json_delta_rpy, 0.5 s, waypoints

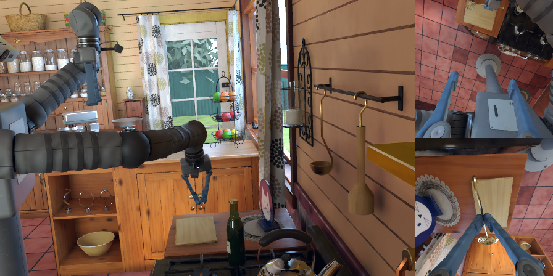R 631 145 913, 10 23 -97, -99 8 -8, 3. L 312 136 1288, 0 0 -100, -6 -100 0, 124. Camera 366 -1252 1382, 21 96 -18, 97 -22 -7

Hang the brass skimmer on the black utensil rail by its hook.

{"right": {"position": {"x": 43.3, "y": -124.0, "z": 161.5}, "rotation": {"roll": -21.8, "pitch": -9.6, "yaw": 19.8}, "grip": 0.00}}
